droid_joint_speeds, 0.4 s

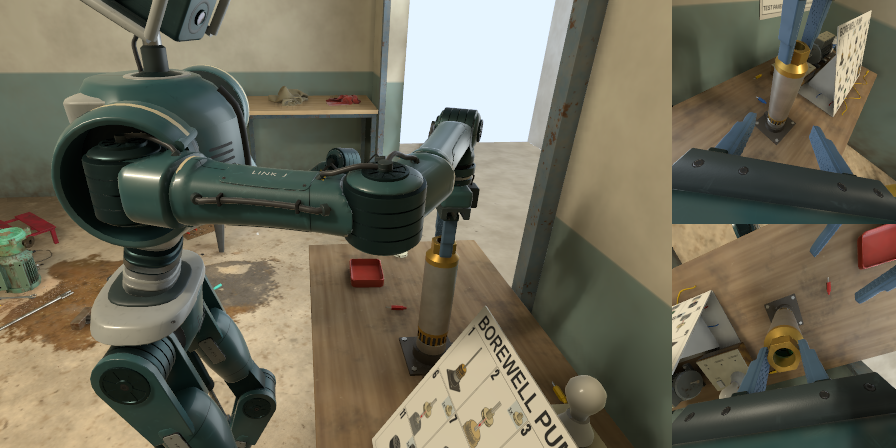R joints 90 21 -85 83 -91 95 67, 505 -70 262, -1 0 -100, 9 100 0, 40. L joints 16 22 -24 125 -133 72 -14, 436 33 223, 45 -70 -55, -84 -54 0, 75. Torso joints 452. Base. Camera 268 -746 633, 6 90 -44, 100 -6 1

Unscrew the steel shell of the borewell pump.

[0.00, 0.00, 0.00, -0.01, 0.00, 0.01, -2.01, 1.00, 0.00, 0.00, 0.00, 0.00, 0.00, 0.00, 0.00, 0.32, 0.000, 0.000, 0.000, 0.000]
